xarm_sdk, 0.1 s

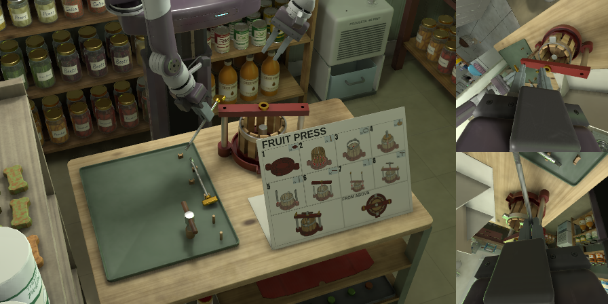R 422 -67 1079, 2 46 -89, -82 -50 -28, 7. L 338 156 1182, 0 -54 -84, 63 66 -41, 28. Base. Camera 1646 -447 2173, -68 25 -69, 34 94 1
right.set_servo_cartesian([422.2, -66.9, 1078.9, -162.5, 21.7, -52.0])
right.set_gripper_position(64)
left.set_servo_cartesian([337.7, 156.2, 1182.3, -153.9, 19.8, 145.8])
left.set_gripper_position(250)
base.move(0.0, 0.0, 0.0)

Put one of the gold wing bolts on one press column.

right.set_servo_cartesian([427.7, -44.4, 1093.9, -166.4, 35.4, -69.9])
right.set_gripper_position(0)
left.set_servo_cartesian([385.5, 107.1, 1178.7, -144.5, 18.0, 158.9])
base.move(0.0, -0.1, 0.0)
